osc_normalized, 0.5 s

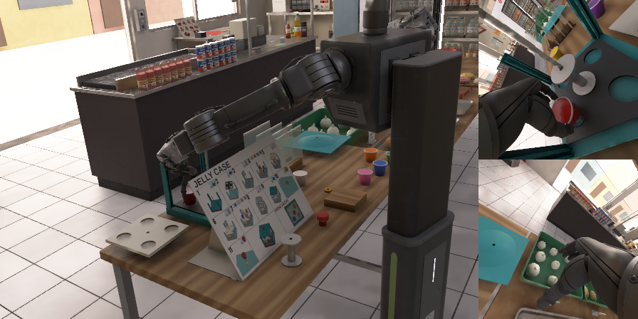R 572 -581 293, -1 0 -100, 100 0 -1, 81, tips 13 -10 103, 18 89 104, 3 90 105, -11 90 102, -24 88 86. L 554 335 82, 15 8 -99, -43 90 1, 32, tips 13 -8 105, 13 -68 106, 5 -38 53, -9 -35 48, -18 -35 43. Base. Camera -721 1066 763, 74 -56 -37, -62 -78 -8

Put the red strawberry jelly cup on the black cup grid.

[0.000, 0.000, 0.000, 0.000, 0.000, 0.000, -1.00, 0.000, 0.000, 0.000, 0.000, 0.000, 0.000, 0.000, 0.000, 0.000, 0.000, 0.000, 0.000, 0.000, 0.000, 0.000, 0.001, 0.006, 0.313, 0.000, 0.000, 0.000, -0.09, 0.000, 0.044, 0.000, -0.001, -0.056, 0.001, 0.000, 0.000, 0.032, -0.002, 0.005, 0.030, -0.002, 0.006, 0.032, 0.000, 0.000, 0.000]
